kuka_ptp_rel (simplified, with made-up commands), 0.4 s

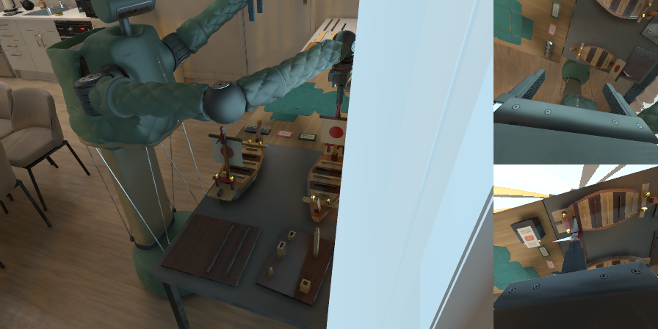R joints 96 9 -88 74 -85 94 -116, 862 147 334, 0 1 -100, 2 -100 -1, 0. L joints 130 51 -88 120 -51 105 -98, 523 198 623, 0 0 -100, 14 -99 0, 110. Torso joints 696. Camera 1043 -1044 907, -36 73 -58, 92 39 -8

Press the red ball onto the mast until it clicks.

R: PTP_REL {A1 -0.61, A2 -0.11, A3 -0.34, A4 -0.12, A5 -0.42, A6 -0.55, A7 -0.08}
L: PTP_REL {A1 -0.09, A2 -0.03, A3 -0.05, A4 -0.14, A5 -0.08, A6 0.02, A7 -0.12}
